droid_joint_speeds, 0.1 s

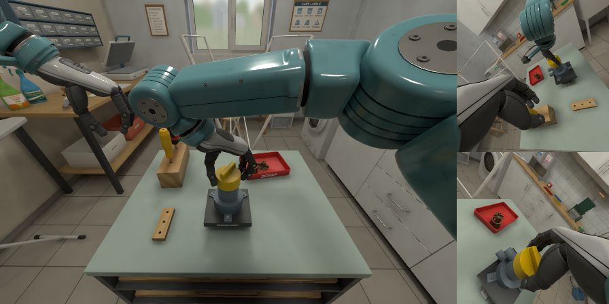R joints 130 -8 -104 77 105 -115 153, 478 -2 1018, 0 0 -100, 23 -97 0, 53, tips 6 10 124, 29 76 126, 8 79 126. L joints 137 56 -99 89 127 -77 -30, 517 251 1122, 0 0 -100, -42 91 0, 25, tips 15 -27 125, 24 -67 125, 6 -66 125. Torso joints 214. Base. Head 0 35. Camera 197 0 1284, 82 0 -58, 0 -100 0

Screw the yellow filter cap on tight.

[0.00, 0.00, 0.00, 0.00, 0.00, 0.00, 0.00, 0.43, 0.002, -0.013, 0.000, 0.002, 0.011, 0.001, 0.003, 0.012, 0.001, 0.00, 0.00, 0.00, 0.00, 0.00, 0.00, 0.00, 0.74, 0.000, 0.000, 0.000, 0.000, 0.000, 0.000, 0.000, 0.000, 0.000, 0.000, 0.000, 0.000, 0.00, 0.00, 0.00]
